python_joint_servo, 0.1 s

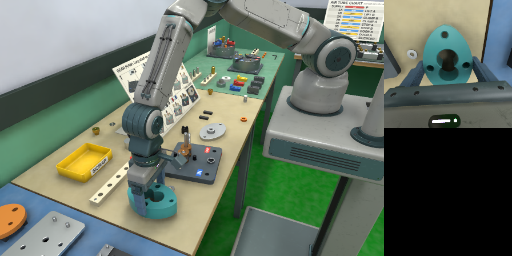R joints -26 60 38 93 -49 44 -96, 404 433 48, 0 0 -100, -4 100 0, 89. Torso joints 614. Base. Camera 113 831 550, 35 -78 -52, -91 -40 0
arm.servo_j([-0.452, 1.055, 0.657, 1.628, -0.861, 0.771, -1.671])
arm.gripper.move(0.089)
torso.move(0.614)
base.move(0.000, 0.000, 0.000)

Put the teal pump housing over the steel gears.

arm.servo_j([-0.404, 0.954, 0.680, 1.697, -0.802, 0.789, -1.613])
arm.gripper.move(0.080)
